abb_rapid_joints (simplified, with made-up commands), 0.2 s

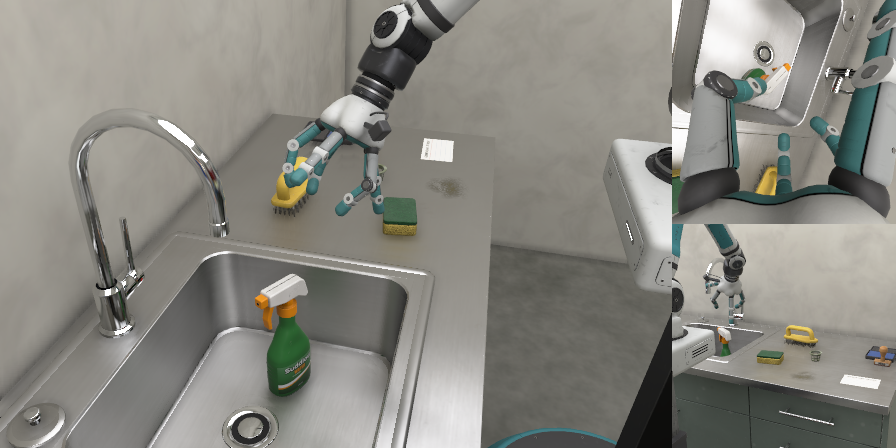R joints -4 17 119 55 31 -13, 599 146 192, 35 45 -82, 86 -50 10, 73, tips 0 -45 147, 113 -36 129, 26 36 147, -26 36 146, -113 -37 129. Torso joints 777. Camera 396 866 607, 20 -82 -53, -97 -25 1
MoveAbsJ [-4.0,16.8,118.9,55.2,31.2,-13.0], v10, fine, tool0;
g_MoveTo 73.4;
Set_thumb [0.0,-45.0,146.6];
Set_index [112.6,-36.4,129.5];
Set_middle [26.1,36.2,146.6];
Set_ring [-26.2,36.0,146.5];
Set_little [-113.0,-36.6,129.1];
Set_torso [776.8];

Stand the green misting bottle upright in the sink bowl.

MoveAbsJ [-3.3,14.4,119.1,52.2,33.0,-10.0], v100, fine, tool0;
g_MoveTo 73.7;
Set_thumb [0.0,-44.5,146.5];
Set_index [112.8,-36.2,129.2];
Set_middle [25.9,36.6,146.5];
Set_ring [-26.8,36.5,146.4];
Set_little [-112.4,-36.3,128.7];
